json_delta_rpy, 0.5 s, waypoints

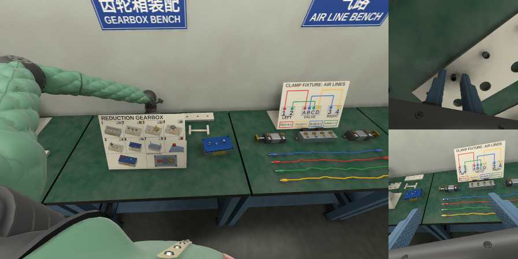R 420 -582 1373, 77 40 -50, 46 -89 1, 110. L 776 481 849, 0 0 -100, -54 -84 0, 24. Base. Head 16 47. Camera 136 21 1590, 65 19 -74, 28 -96 0

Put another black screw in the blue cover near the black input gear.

{"right": {"position": {"x": 0.2, "y": 0.8, "z": 0.3}, "rotation": {"roll": 0.0, "pitch": -0.1, "yaw": 0.0}}, "left": {"position": {"x": -0.2, "y": -0.1, "z": -0.6}, "grip": 0.03}, "head": {"pan": -0.1, "tilt": 0.0}}
